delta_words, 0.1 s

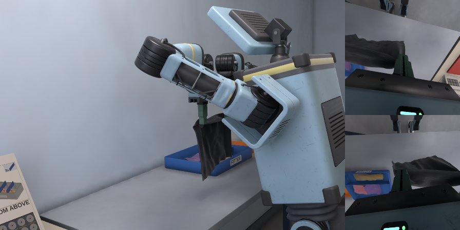R 213 219 1487, 1 100 0, -43 0 -90, 3. L 103 216 1342, 0 100 0, -61 0 -79, 2. Base. Camera 534, -1 14 99, 100 5 0

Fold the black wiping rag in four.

R right 3 down 8 near 2 open 1 L right 2 down 4 near 2 tipaway 0 close 2 B500500500
